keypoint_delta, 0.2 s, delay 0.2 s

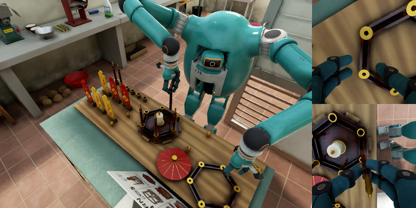R 60 549 657, 4 100 5, 65 -7 75, 5, tips 0 -11 146, 12 11 147, -12 11 147. L 300 692 307, 1 100 1, -94 1 -33, 36, tips 0 27 145, 12 -26 147, -12 -26 147. Base. Camera 776, -2 70 71, 100 2 0

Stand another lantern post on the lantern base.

R529505474504499503498499496t500502500i500499499m500499499 L500500500504501502496501499t500499500i500500500m500500500
